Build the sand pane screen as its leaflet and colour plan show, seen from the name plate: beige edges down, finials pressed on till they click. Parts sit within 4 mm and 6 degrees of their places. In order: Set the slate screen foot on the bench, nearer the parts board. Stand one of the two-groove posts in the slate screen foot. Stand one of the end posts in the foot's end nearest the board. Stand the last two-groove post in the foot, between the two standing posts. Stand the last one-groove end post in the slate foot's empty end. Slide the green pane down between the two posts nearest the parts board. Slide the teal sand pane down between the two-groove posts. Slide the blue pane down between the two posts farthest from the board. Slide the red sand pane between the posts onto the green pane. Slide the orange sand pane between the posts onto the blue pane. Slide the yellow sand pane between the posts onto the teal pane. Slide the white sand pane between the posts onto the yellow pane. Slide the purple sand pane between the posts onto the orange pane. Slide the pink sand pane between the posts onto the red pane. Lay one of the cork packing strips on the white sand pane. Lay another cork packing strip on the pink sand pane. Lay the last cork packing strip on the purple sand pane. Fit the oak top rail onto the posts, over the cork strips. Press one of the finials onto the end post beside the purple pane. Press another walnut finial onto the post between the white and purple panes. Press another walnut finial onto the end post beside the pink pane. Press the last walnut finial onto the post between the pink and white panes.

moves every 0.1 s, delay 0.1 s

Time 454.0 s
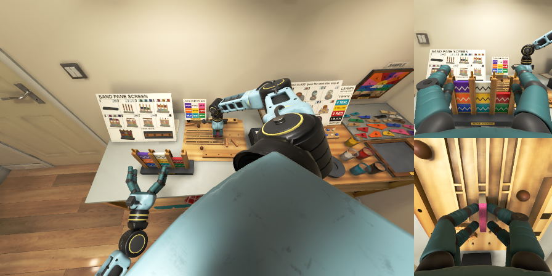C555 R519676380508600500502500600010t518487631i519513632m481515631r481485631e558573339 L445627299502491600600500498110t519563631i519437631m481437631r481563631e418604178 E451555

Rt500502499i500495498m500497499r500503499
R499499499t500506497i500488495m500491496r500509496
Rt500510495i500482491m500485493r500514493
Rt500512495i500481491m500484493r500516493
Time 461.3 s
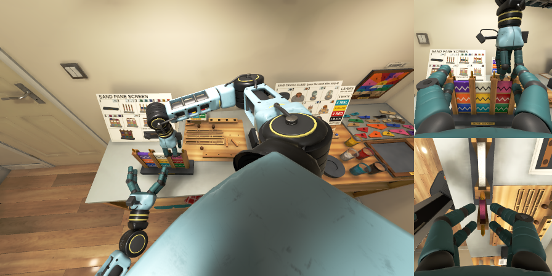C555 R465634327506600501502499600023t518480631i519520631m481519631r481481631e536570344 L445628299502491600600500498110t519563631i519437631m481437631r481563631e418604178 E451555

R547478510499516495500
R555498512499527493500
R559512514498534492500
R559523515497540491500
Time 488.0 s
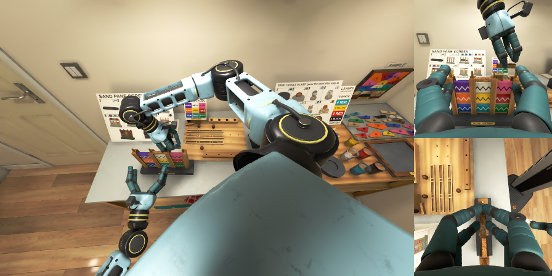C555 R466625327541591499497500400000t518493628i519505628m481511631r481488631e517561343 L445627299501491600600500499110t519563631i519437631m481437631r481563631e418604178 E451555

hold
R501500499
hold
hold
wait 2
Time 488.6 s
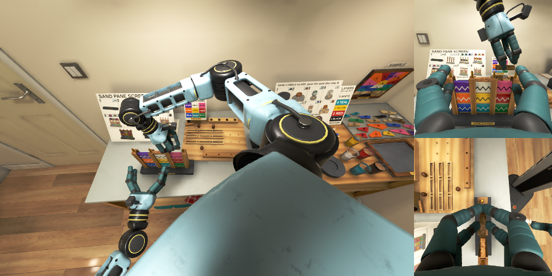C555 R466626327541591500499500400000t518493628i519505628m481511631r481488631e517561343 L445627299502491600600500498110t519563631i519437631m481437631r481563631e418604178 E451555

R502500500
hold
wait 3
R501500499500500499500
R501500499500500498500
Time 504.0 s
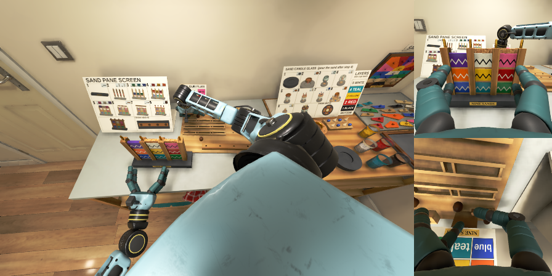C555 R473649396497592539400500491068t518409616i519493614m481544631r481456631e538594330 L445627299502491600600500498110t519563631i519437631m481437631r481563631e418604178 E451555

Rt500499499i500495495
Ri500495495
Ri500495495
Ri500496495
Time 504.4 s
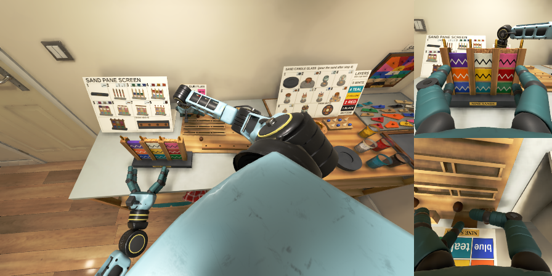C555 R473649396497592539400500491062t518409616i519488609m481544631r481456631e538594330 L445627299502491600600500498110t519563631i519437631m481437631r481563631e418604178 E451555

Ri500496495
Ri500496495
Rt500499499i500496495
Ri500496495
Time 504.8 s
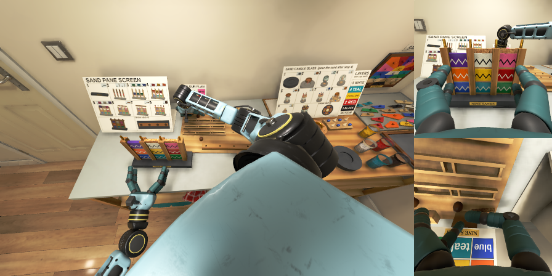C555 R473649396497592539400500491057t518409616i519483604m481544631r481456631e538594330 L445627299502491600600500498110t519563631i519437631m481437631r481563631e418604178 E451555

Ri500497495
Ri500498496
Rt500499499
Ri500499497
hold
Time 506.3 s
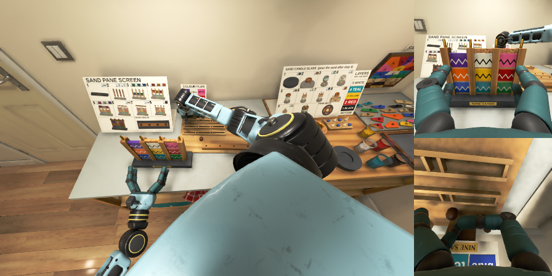C555 R473657399497592539400500492053t518409615i519478591m481544631r481456631e533595330 L445627299501491600600500499110t519563631i519437631m481437631r481563631e418604178 E451555

R501507502i500500498e497497502
Ri500500498e498498501
Rt500499499i500500498
Ri500500498
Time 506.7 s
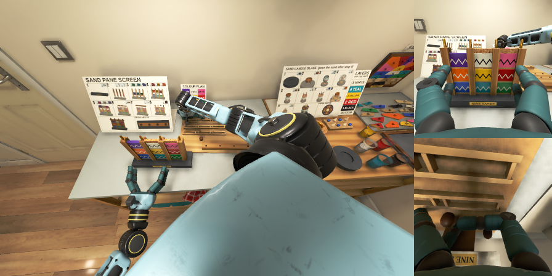C555 R472660401497592539400500492054t518408615i519478589m481544631r481456631e531593331 L445627299501491600600500499110t519563631i519437631m481437631r481563631e418604178 E451555

Ri500500498
Rt500501500i500500498
Ri500500498m500494500r500506500
Ri500500498
Ri500500498m500494500r500506500
Rt500499500m500494500r500506500
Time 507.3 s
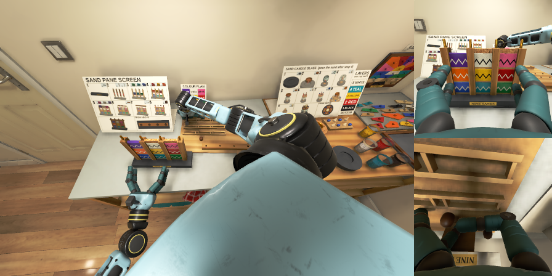C555 R472660401497592539400500492053t518409615i519479586m481540631r481460631e531593331 L445627299502491600600500498110t519563631i519437631m481437631r481563631e418604178 E451555

Rt500499500m500495500r500506500
Rm500494500r500506500
hold
Rt500499499
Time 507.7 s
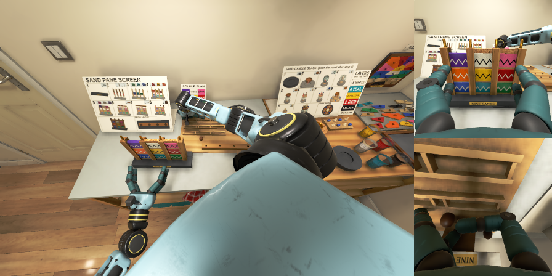C555 R472660401497592539400500492055t518407615i519479585m481537631r481462631e532593331 L445627299502491600600500498110t519563631i519437631m481437631r481563631e418604178 E451555

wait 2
R501492496t500501500
R501484493
R501474489
R501467485500499501500
R503466481500497500500
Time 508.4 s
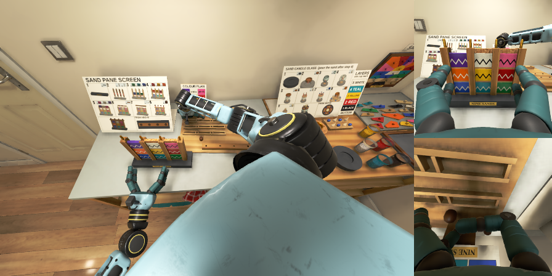C555 R473657399497592539400500492053t518409616i519479585m481537631r481462631e534593331 L445627299502491600600500498110t519563631i519437631m481437631r481563631e418604178 E451555

R503470475500493500500
R504482467500485500500
R506494459500476500500
R508505450499468499500
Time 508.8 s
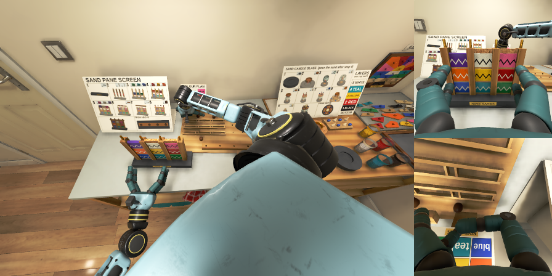C555 R473647393494592539401500486053t518410616i519479585m481537631r481462631e542592332 L445627299502491600600500498110t519563631i519437631m481437631r481563631e418604178 E451555

R509511444499462499500
R509515439499458499500
R509516438499457500500
R508515440499458500500
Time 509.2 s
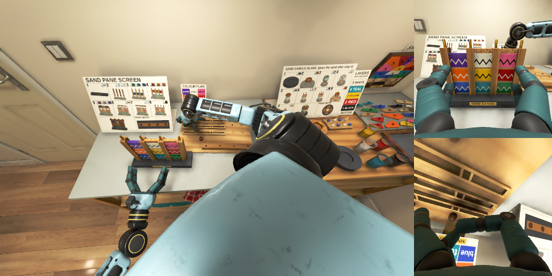C555 R475650377481592535413501451053t518410616i519479585m481537631r481462631e556590330 L445627299502491600600500498110t519563631i519437631m481437631r481563631e418604178 E451555

R508514444499461500500
R507512453499467500500
R505510462499474500500
R504507473499481500500
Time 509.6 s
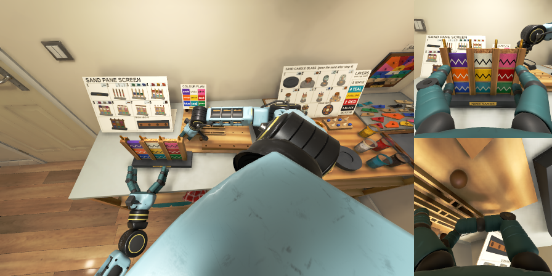C555 R477654359469592524441501419053t518410616i519479585m481537631r481462631e567585329 L445627299502491600600500498110t519563631i519437631m481437631r481563631e418604178 E451555

R503505481499487500500
R502502488499492500500
R501501492499495500500
R501500495
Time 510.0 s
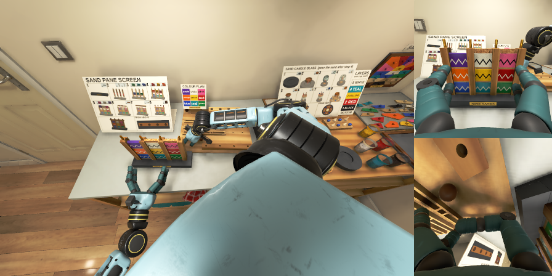C555 R478656352465592517456500410053t518410616i519479585m481537631r481462631e569583329 L445627299502491600600500498110t519563631i519437631m481437631r481563631e418604178 E451555

hold
hold
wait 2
R500501499
R500503499
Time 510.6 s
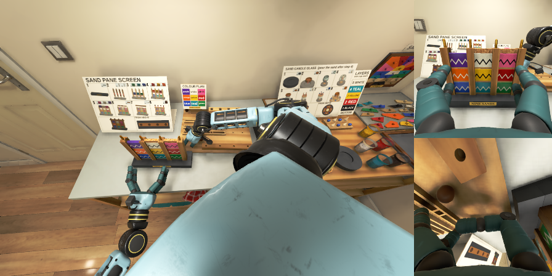C555 R478657351465592516458500409053t518410616i519479585m481537631r481462631e569583329 L445627299502491600600500498110t519563631i519437631m481437631r481563631e418604178 E451555

R500505499
R501506499
R501506499
R501506499
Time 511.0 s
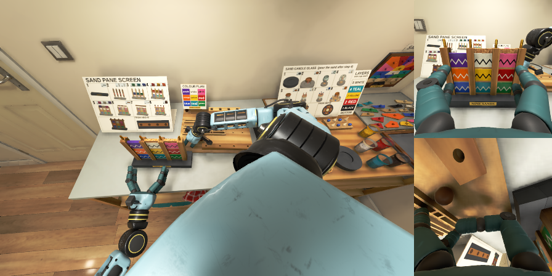C555 R478658351465592516458500409053t518410616i519479585m481537631r481462631e569583328 L445627299502491600600500499110t519563631i519437631m481437631r481563631e418604178 E451555

R500506499
R500505499
R500499499t501500501
Rt501502503
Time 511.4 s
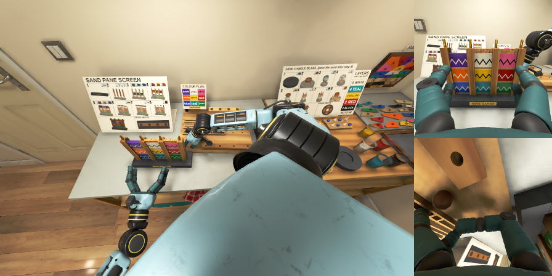C555 R478660351465592517458500409054t518409615i519479585m481537631r481462631e569585328 L445627299501491600600500499110t519563631i519437631m481437631r481563631e418604178 E451555

Rt502502503
Rt502501501
Rt501498498
hold
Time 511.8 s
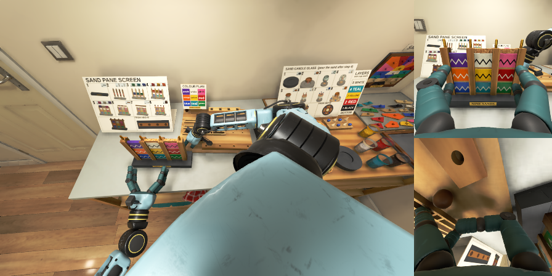C555 R478659351465592516458500409053t520409617i519479585m481537631r481462631e569584328 L445627299502491600600500498110t519563631i519437631m481437631r481563631e418604178 E451555

Rt499498498m500506500r500494500
Rt497498498
Rm500506500r500494500
Rt497499499m500505500r500495500
Rm500502500r500498500
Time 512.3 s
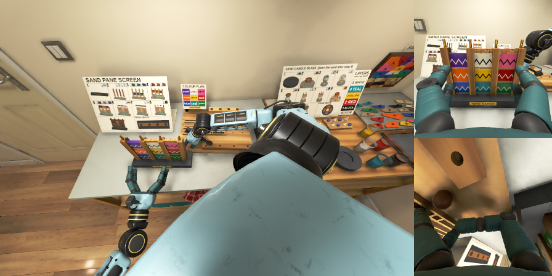C555 R478659351465592516458500409055t518407614i519479585m481542631r481458631e569584328 L445627299502491600600500498110t519563631i519437631m481437631r481563631e418604178 E451555

Rt500500499
Rt502499499m500499500r500501500
Rt504500500
hold
Rt502502502
Rt500504503
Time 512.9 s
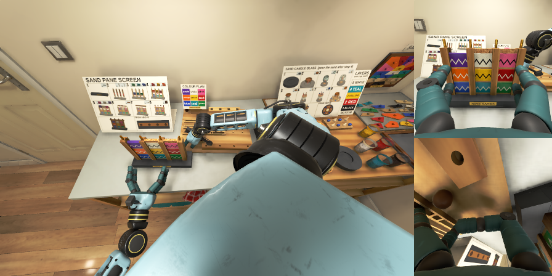C555 R478659351465592516458500409056t520407614i519479585m481543631r481456631e569584328 L445627299502491600600500498110t519563631i519437631m481437631r481563631e418604178 E451555

Rt499504504
Rt498504503
Rt497502502
Rt497499499
R500500499500499501500t498498498
hold
R501497499t502499498
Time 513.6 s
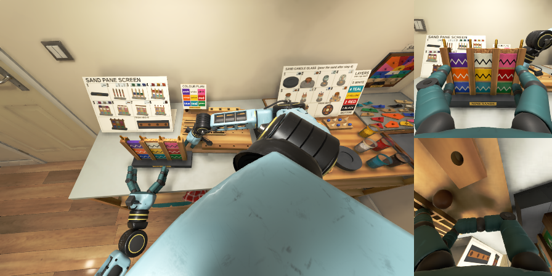C555 R478659351465592516458500409053t517409616i519479585m481543631r481456631e569584328 L445627299502491600600500499110t519563631i519437631m481437631r481563631e418604178 E451555

R501491499t504499499
R500485499t504498498
R500478499t502498498
R500477500t499499500m500501500
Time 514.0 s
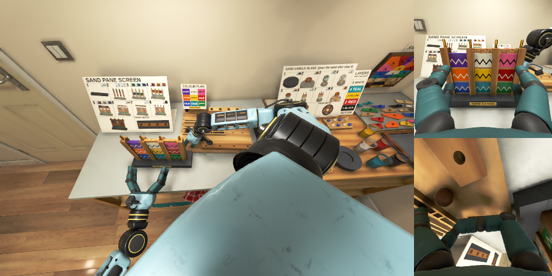C555 R478658351464592516459500409054t520408615i519479585m481543631r481456631e570583328 L445627299502491600600500498110t519563631i519437631m481437631r481563631e418604178 E451555

R500480499t498500500r500499500
R500487499
hold
hold
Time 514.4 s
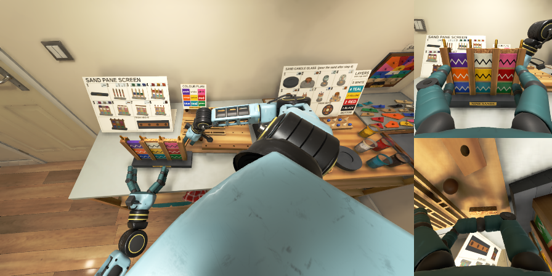C555 R478651351464592516459500409054t519408615i519479585m481544631r481456631e571580330 L445627299502491600600500498110t519563631i519437631m481437631r481563631e418604178 E451555

hold
hold
Rt500528515i500530540m500488500r500511500
Rt500538516i500543546
Rm500488500r500511500
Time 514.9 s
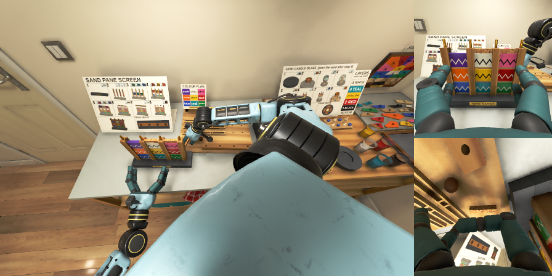C555 R478651351464592516459500409051t518413619i519480592m481542631r481457632e571579330 L445627299502491600600500498110t519563631i519437631m481437631r481563631e418604178 E451555

Rt500520504m500488500r500511500
Rt500514501m500488500r500512500
Rt500512500m500495500r500507500
Rt500511500m500495500r500506500
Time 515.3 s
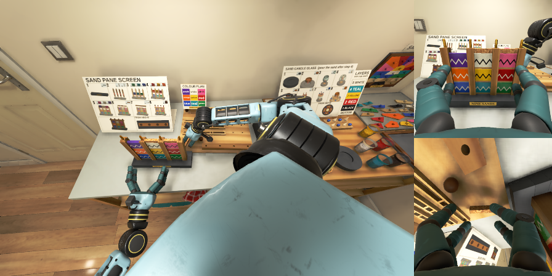C555 R478651351464592516459500409054t518450631i519520631m481527631r481471632e571579330 L445627299502491600600500498110t519563631i519437631m481437631r481563631e418604178 E451555

Rt500511500r500504500
Rt500512500i500501500r500503499
Rt500512500
Rt500512500
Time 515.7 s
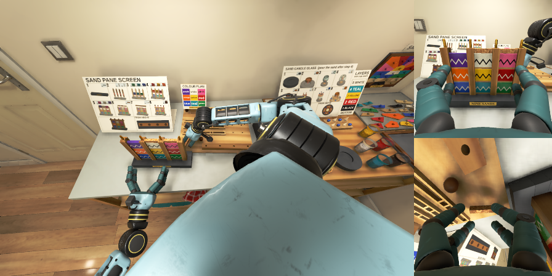C555 R478651351464592516459500409041t518464631i519521631m481523631r481477632e571579330 L445627299502491600600500498110t519563631i519437631m481437631r481563631e418604178 E451555

Rt500501500i500498500m500497500r500503500
Rt500503499i500493498m500492498r500508498
Ri500499500m500498500r500501500
Rt500507499i500495499m500495498r500504499
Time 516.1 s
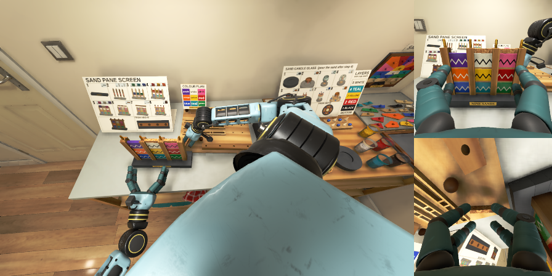C555 R478651351464592516459500409032t518472631i519520631m481520631r481480631e571579330 L445627299502491600600500498110t519563631i519437631m481437631r481563631e418604178 E451555

Rt500504500i500504501m500504500r500496501
Rt500499500i500502500m500503500r500498500
Rt500501501i500504501m500505501r500496501
hold
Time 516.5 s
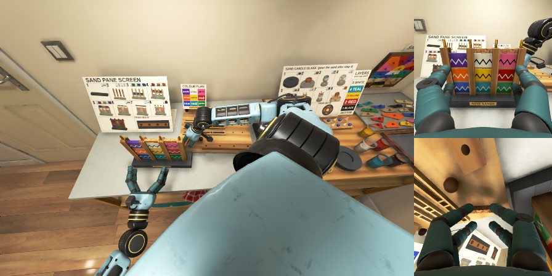C555 R478651351464592516459500409027t518477631i519520631m481520630r481480630e571579330 L445627299502491600600500499110t519563631i519437631m481437631r481563631e418604178 E451555

hold
R500499499500497499500
R500499500500492498500
R499499501499485497500
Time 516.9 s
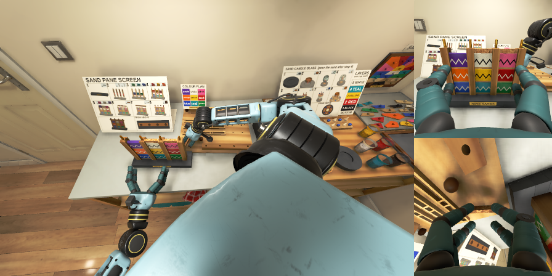C555 R478651351464592515460500408027t518478631i519521631m481522631r481478631e571579330 L445627299502491600600500499110t519563631i519437631m481437631r481563631e418604178 E451555

R498500501499479496500
R497500502499472494500
R496500502499466492500
R495500502499462491500
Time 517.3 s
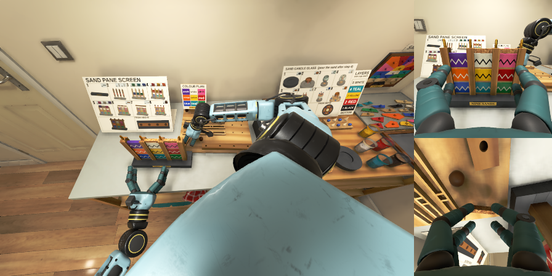C555 R478651352466594506482500402027t518478631i519521631m481522631r481478631e569579331 L445627299501491600600500499110t519563631i519437631m481437631r481563631e418604178 E451555

R495500501500460490500
R495500501502460490500
R495500501503460490500
R495499501505460491500
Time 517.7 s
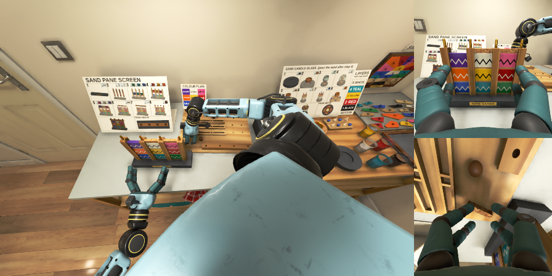C555 R476651352477597494525500403028t518478631i519521631m481522631r481478631e562582333 L445627299501492600600500499110t519563631i519437631m481437631r481563631e418604178 E451555

R495499501505460491500
R495500501506459492500
R495500501507460492500
R496500501508462493500
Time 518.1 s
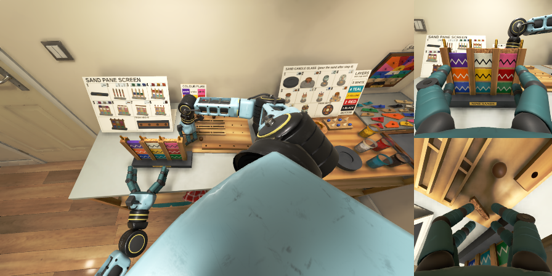C555 R475652353489599492564500423028t518478631i519521631m481522631r481478631e554584335 L445627299501491600600500499110t519563631i519437631m481437631r481563631e418604178 E451555

R496499500508466494500
R497499500507472496500
R498500500505479497500
R499500500504485498500
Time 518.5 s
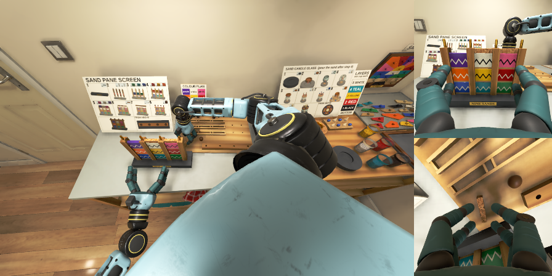C555 R474652353498600497587501451028t518478631i519521631m481522631r481478631e549584336 L445627299501491600600500499110t519563631i519437631m481437631r481563631e418604178 E451555

R499499500503490499500
R500499499502493500500
R500500499501496500500
hold
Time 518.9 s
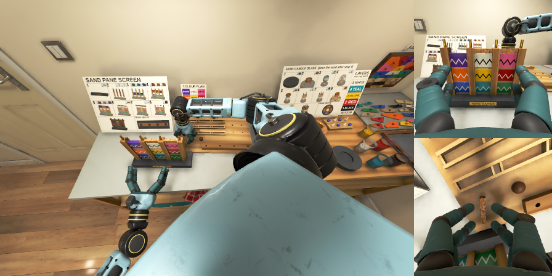C555 R474652354499600500592501462028t518478631i519521631m481522631r481478631e548584336 L445627299501491600600500499110t519563631i519437631m481437631r481563631e418604178 E451555

hold
hold
R500503499500499499500
R500508499
R500513499
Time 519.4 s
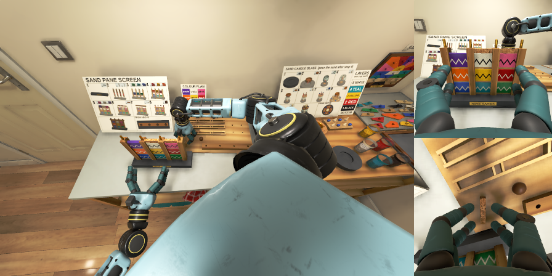C555 R474653354500600500593500463028t518478631i519521631m481522631r481478631e548584337 L445627299502491600600500499110t519563631i519437631m481437631r481563631e418604178 E451555

R500516499
R500515499
R501511499
R501506499
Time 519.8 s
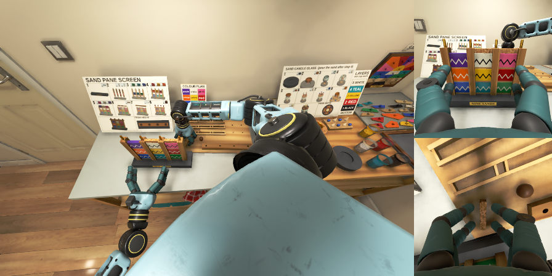C555 R473657354500600500593500464028t518478631i519521631m481522631r481478631e546586336 L445627299501491600600500499110t519563631i519437631m481437631r481563631e418604178 E451555

hold
hold
hold
Rt500506500i500495500m500495500r500505500
hold
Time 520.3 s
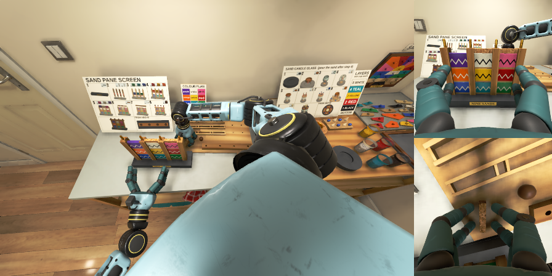C555 R474659354500600500593500464027t518478631i519521631m481522631r481478631e546586335 L445627299502491600600500498110t519563631i519437631m481437631r481563631e418604178 E451555

Rt500506500i500495500m500495500r500505500
Rt500506500i500495500m500495500r500505500
Rt500506500i500495500m500495500r500505500
Rt500505500i500495500m500495500r500505500
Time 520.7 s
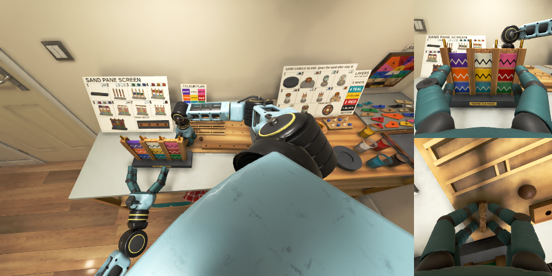C555 R474659354500600500593500464014t518486631i519515631m481516631r481484631e546586335 L445627299502491600600500498110t519563631i519437631m481437631r481563631e418604178 E451555

Ri500495500m500495500r500505500
Rt500503498i500496498m500497498r500504498
Rt500508496i500489495m500491496r500510496
Rt500511495i500485493m500487494r500514494
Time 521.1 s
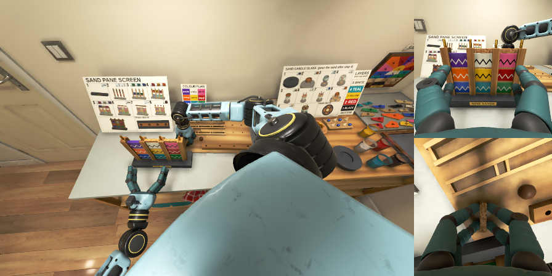C555 R474659354500600500593500464009t518488631i519513631m481513631r481488631e546586336 L445627299502491600600500498110t519563631i519437631m481437631r481563631e418604178 E451555

Rt500512495i500482492m500484493r500515493
Rt500511495
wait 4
R500493499
R500485499500499500500
R500474499500496500500
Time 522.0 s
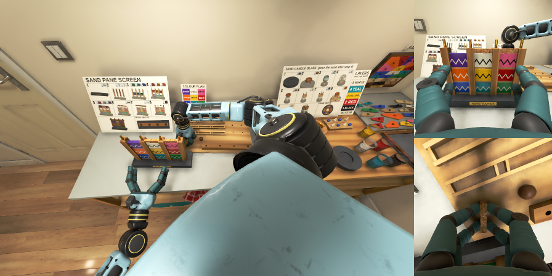C555 R474658354500600500593500464006t518490630i519512631m481512630r481489630e546586335 L445627299502491600600500499110t519563631i519437631m481437631r481563631e418604178 E451555

R500465499500492500500
R500456499500484500500
R500450498500476499500
R497446497500468499500
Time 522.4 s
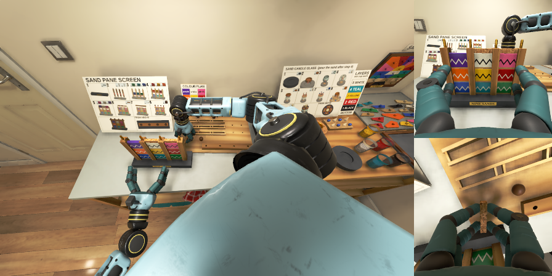C555 R473649354500600500596500471006t518490630i519512631m481512630r481489630e548583337 L445627299502491600600500498110t519563631i519437631m481437631r481563631e418604178 E451555

R492445494500462499500
R485447490499459499500
R477451485499458500500
R469456481499458500500
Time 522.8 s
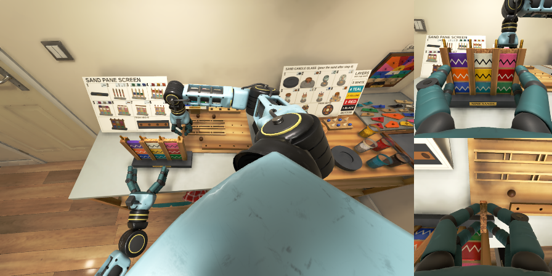C555 R471632353500600501600500508006t518490630i519512631m481512630r481489630e547577340 L445627299502491600600500498110t519563631i519437631m481437631r481563631e418604178 E451555

R462460477500458500500
R457464474500458500500
R454466471500459500500
R453467471500459500500e449484500
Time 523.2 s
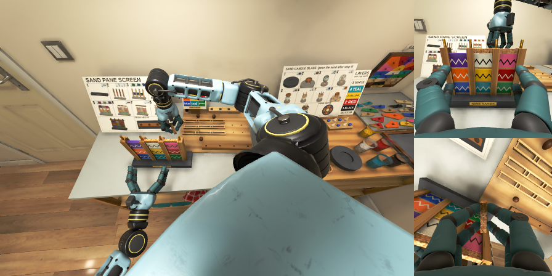C555 R460619346500600500586500551006t518490630i519512631m481512630r481489630e536575342 L445627299501491600600500499110t519563631i519437631m481437631r481563631e418604178 E451555

R453466470500459500500e449474500
R453467471500458500500e450469498
R455468471500459500500e453468495
R457473473500462501500e456470492
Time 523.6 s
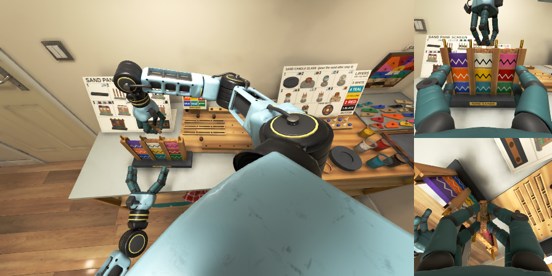C555 R446609338501600500554500584006t518490630i519512631m481512630r481489630e520569342 L445627299501491600600500499110t519563631i519437631m481437631r481563631e418604178 E451555

R461480476500465501500
R468490480500471501500t500510496i500482491
R476498484500478501500
R484503489500484501500
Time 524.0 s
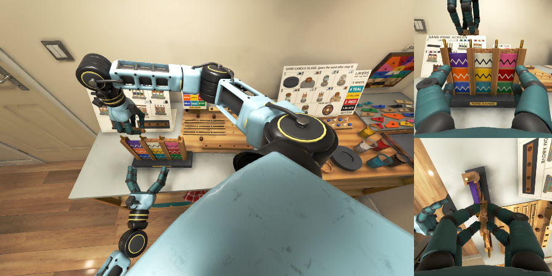C555 R433602330501600500518500598006t518490630i519512631m481512630r481489630e507561339 L445627299501491600600500499110t519563631i519437631m481437631r481563631e418604178 E451555

R489504493500489501500
R494504495
R496503497500496500500
hold
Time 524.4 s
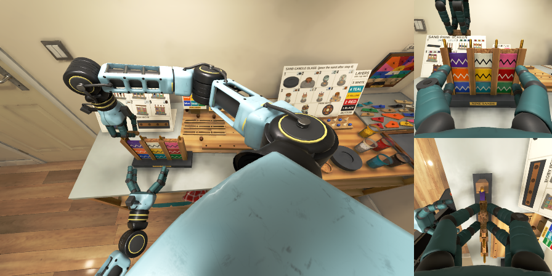C555 R428603327501600500503500600006t518490630i519512631m481512630r481489630e503560337 L445627299501491600600500499110t519563631i519437631m481437631r481563631e418604178 E451555

hold
hold
hold
hold
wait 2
